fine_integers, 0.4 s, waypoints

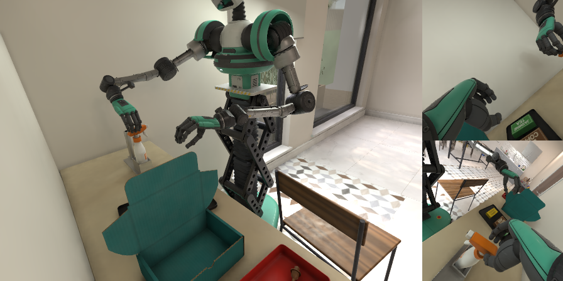R 552 -118 223, -3 2 -100, -19 98 2, 33, tips 15 24 124, 21 71 125, 4 71 125, -13 70 122, -27 74 109. L 495 211 241, 68 -19 -71, -68 20 -71, 30, tips 15 -24 125, 21 -69 125, 4 -69 125, -13 -69 121, -27 -71 109. Base. Camera 847 852 571, -54 -73 -42, -78 62 -7
55249,-11783,22321,3002,-30951,-301,3264,1511,2355,12443,2126,7130,12511,410,7108,12483,-1259,6952,12201,-2729,7419,10950,49501,21055,24102,-15223,20259,-8323,3001,1518,-2424,12453,2067,-6922,12547,433,-6928,12514,-1253,-6949,12134,-2730,-7132,10940,0,0,0

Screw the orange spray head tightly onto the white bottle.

55237,-11885,21087,3081,-30943,-217,2056,1516,2984,12449,2125,6463,12513,411,6441,12485,-1259,5936,12204,-2728,6648,10951,49462,20991,24147,-15212,20259,-8326,3021,1517,-2433,12454,2064,-6917,12549,435,-6933,12510,-1253,-6996,12210,-2725,-7150,10941,-6,-8,0
